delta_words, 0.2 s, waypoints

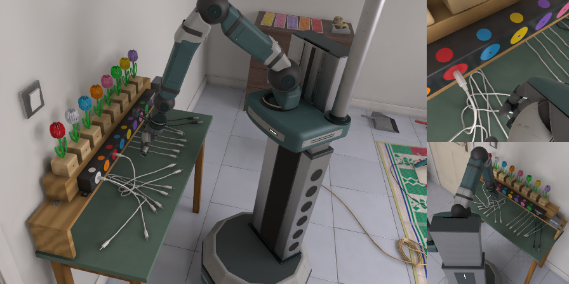R -203 864 1056, -19 75 -63, -22 59 78, 20, tips 17 22 107, 17 72 107, 7 43 74. Base. Camera 1040, 4 59 81, 100 -7 0

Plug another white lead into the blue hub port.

R right 25 down 12 tipaway 5 ccw 16 tipleft 4 open 1t499500500i500500500m500500500 B500500500
